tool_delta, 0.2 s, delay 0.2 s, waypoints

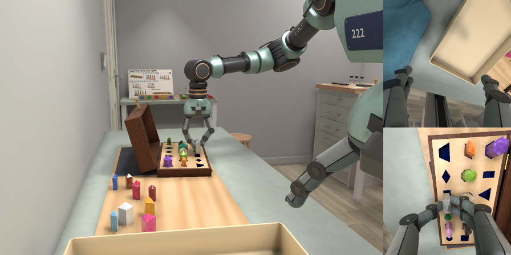R 20 267 997, 0 100 0, -100 0 -6, 10, tips 0 -14 145, 12 12 147, -12 13 146. L 161 159 255, -4 97 26, -64 -22 74, 126, tips 0 75 145, 12 -74 147, -12 -74 147. Base. Camera 348, 0 21 98, 100 0 0

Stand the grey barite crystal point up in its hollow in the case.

R501500516497501504490t500509496i500492497m500494498 L500500500500499501500 B500499500
